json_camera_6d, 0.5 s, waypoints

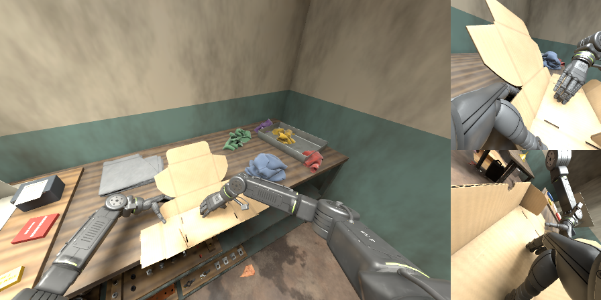R -49 267 654, -11 65 75, -92 22 -32, 81, tips 12 -10 103, 18 88 105, 4 88 106, -11 90 102, -24 88 86. L -228 258 638, 75 65 16, -34 57 -74, 81, tips 13 11 103, 18 -89 104, 3 -90 105, -10 -90 102, -23 -88 86. Base. Head -13 36. Camera 1413, 0 -81 -59
{"right": {"position": [-0.049, 0.267, 0.654], "rotation": [0.373, 0.731, -0.572, -0.921, 0.215, -0.325], "gripper": 0.081, "thumb": [0.012, -0.010, 0.103], "index": [0.018, 0.088, 0.105], "middle": [0.004, 0.088, 0.106], "ring": [-0.011, 0.090, 0.102], "little": [-0.024, 0.088, 0.086]}, "left": {"position": [-0.228, 0.258, 0.638], "rotation": [0.572, -0.501, -0.649, -0.342, 0.573, -0.744], "gripper": 0.081, "thumb": [0.013, 0.011, 0.103], "index": [0.018, -0.089, 0.104], "middle": [0.003, -0.090, 0.105], "ring": [-0.010, -0.090, 0.102], "little": [-0.023, -0.088, 0.086]}, "base": [0.000, 0.000, 0.000], "head": [-0.225, 0.629]}

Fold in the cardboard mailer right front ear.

{"right": {"position": [-0.047, 0.274, 0.660], "rotation": [0.379, 0.723, -0.577, -0.918, 0.215, -0.334], "gripper": 0.070, "thumb": [0.013, -0.006, 0.103], "index": [0.018, 0.090, 0.104], "middle": [0.005, 0.086, 0.107], "ring": [-0.011, 0.090, 0.102], "little": [-0.024, 0.088, 0.086]}, "left": {"position": [-0.222, 0.268, 0.633], "rotation": [0.659, -0.160, -0.735, -0.361, 0.790, -0.496], "gripper": 0.081, "thumb": [0.013, 0.010, 0.103], "index": [0.017, -0.090, 0.104], "middle": [0.003, -0.090, 0.105], "ring": [-0.010, -0.090, 0.102], "little": [-0.024, -0.088, 0.086]}, "base": [0.000, 0.000, 0.000], "head": [-0.225, 0.629]}
